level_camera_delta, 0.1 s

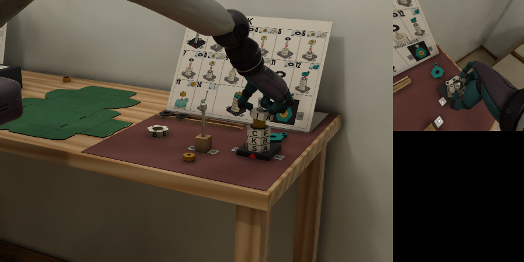R 149 366 1208, -15 91 38, 99 15 3, 28, tips 16 18 107, 16 76 108, 6 45 63, -10 43 56, -22 42 51. Base. Camera 465, 0 32 95, 100 -1 0

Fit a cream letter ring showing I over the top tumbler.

R499504502501500501485t500509498i501493498m500500500r500500500l500500500 B500500500
